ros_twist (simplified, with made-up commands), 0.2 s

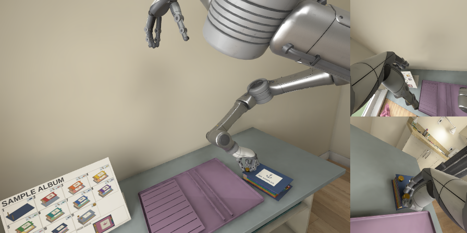R 491 -111 65, -5 -3 -100, -91 -42 6, 14, tips 16 33 134, 25 64 135, 7 64 135, -11 47 60. L 691 75 706, 0 0 -100, -100 0 0, 104, tips 9 10 133, 25 -112 135, 6 -113 135, -11 -113 131. Base. Camera 379 609 690, 51 -77 -38, -86 -48 -18

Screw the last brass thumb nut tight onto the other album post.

right_twist: {linear: {x: -0.004, y: 0.003, z: 0.002}, angular: {x: 0.01, y: 0.03, z: -1.56}}
right_gripper: {position: 0.000}
right_thumb: {thumb_x: 0.000, thumb_y: 0.000, thumb_z: 0.000}
right_index: {index_x: 0.000, index_y: 0.000, index_z: 0.000}
right_middle: {middle_x: 0.000, middle_y: 0.000, middle_z: 0.000}
right_ring: {ring_x: 0.000, ring_y: 0.000, ring_z: 0.000}
left_twist: {linear: {x: 0.000, y: 0.000, z: 0.000}, angular: {x: 0.00, y: 0.00, z: 0.00}}
left_gripper: {position: 0.104}
left_thumb: {thumb_x: 0.000, thumb_y: 0.000, thumb_z: 0.000}
left_index: {index_x: 0.000, index_y: 0.000, index_z: 0.000}
left_middle: {middle_x: 0.000, middle_y: 0.000, middle_z: 0.000}
left_ring: {ring_x: 0.000, ring_y: 0.000, ring_z: 0.000}
cmd_vel: {linear: {x: 0.000, y: 0.000}, angular: {z: 0.00}}
